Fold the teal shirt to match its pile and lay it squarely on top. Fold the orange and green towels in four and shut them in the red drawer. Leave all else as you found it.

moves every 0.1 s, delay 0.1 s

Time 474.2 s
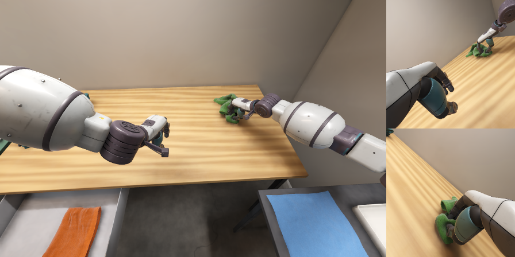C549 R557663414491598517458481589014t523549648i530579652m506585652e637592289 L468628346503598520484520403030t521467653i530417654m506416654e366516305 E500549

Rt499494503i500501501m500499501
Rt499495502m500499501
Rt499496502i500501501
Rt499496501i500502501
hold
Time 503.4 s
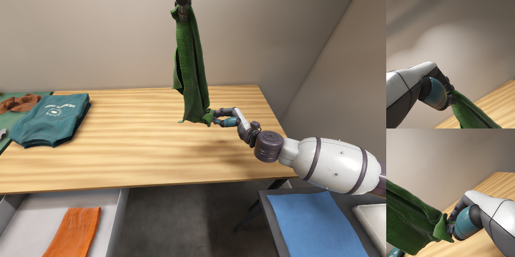C549 R520624372410530530532500595001t521552651i526575655m506571654e652589267 L493529373501590543500543410000t523452654i532436655m511437655e382472293 E500549

R504500500t500487501i503505499m500510500e503492501
R505499500t498479502i500510499m500514501e503492501
R504500499t498477502i501511500m500514502e502495499
R503500499m500507501e502497498
R503498499t500496500i500503500m500502500e502497498
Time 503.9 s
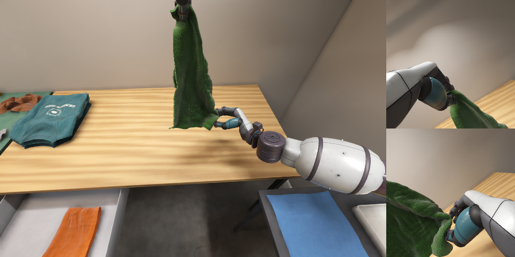C549 R522624372410530531532500595034t521531653i530585654m506585655e653586267 L493528374501590543500543410000t523452654i532436655m511437655e382472294 E500549

R504499499t500501500e502498498
R504498499i500499500m500499500e502498498
R503498499e502497498
R502499499
hold
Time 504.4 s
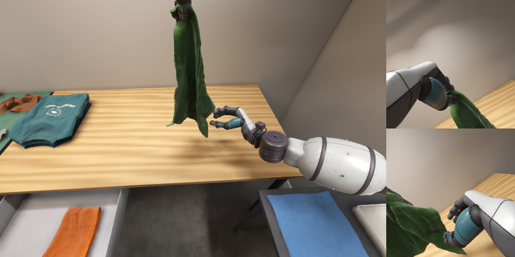C549 R523624371410530531532500595035t521530653i530585654m506585655e654585266 L493528373501590543500543410000t523452654i532436655m511437655e382472293 E500549

hold
hold
hold
R508498498501500502500
R517495496501500504500
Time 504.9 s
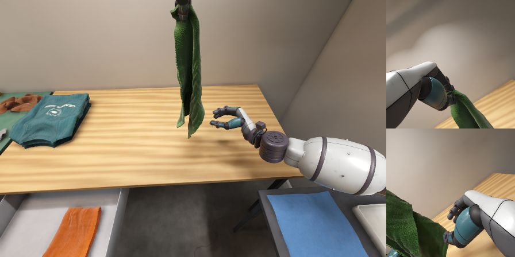C549 R524623371409529530532500595035t521530653i530585654m506585655e654585266 L493529373501590543500543410000t523452654i532436655m511437655e382472293 E500549

R527491494501500505500
R533486492502500507500
R535484491503500509500e513498464
R534484491504500510500e511496467
R532482491504500511500e509495470
